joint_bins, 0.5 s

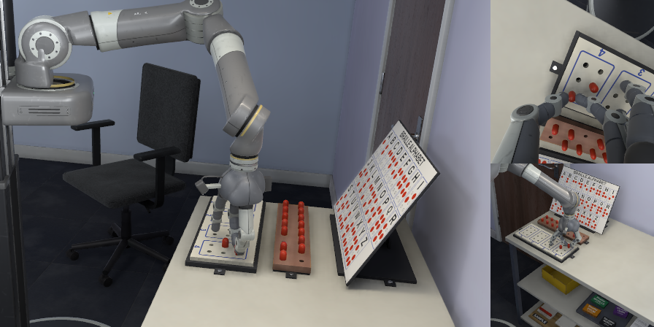R joints -2 76 -64 98 58 74 157, 480 -376 872, 0 0 -100, -3 100 0, 9, tips 0 -18 175, 30 94 176, 0 15 177, -30 98 176. Torso joints 859. Camera 199 -1419 1426, 25 91 -32, 97 -24 7

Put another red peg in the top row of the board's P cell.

129 130 129 127 130 127 128 24 128 118 131 128 128 128 128 143 133 128 128 128 128
